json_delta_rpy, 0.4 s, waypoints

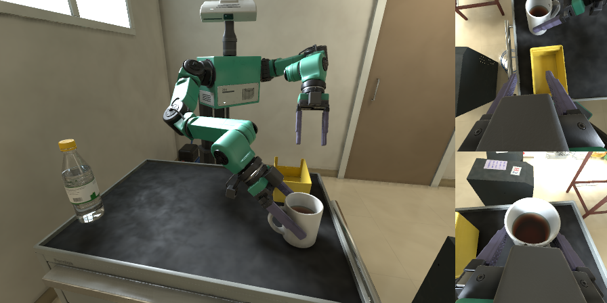R 691 -237 50, 64 42 -64, 55 -83 0, 77. L 564 -59 162, 36 -35 -87, -71 -70 -1, 58. Camera 911 -578 383, -77 50 -40, 55 83 -1

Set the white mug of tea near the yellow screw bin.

{"right": {"position": {"x": -19.3, "y": -11.0, "z": 20.0}, "rotation": {"roll": 0.0, "pitch": 0.2, "yaw": -0.1}, "grip": 1.00}, "left": {"position": {"x": -0.6, "y": 0.6, "z": 1.0}}}
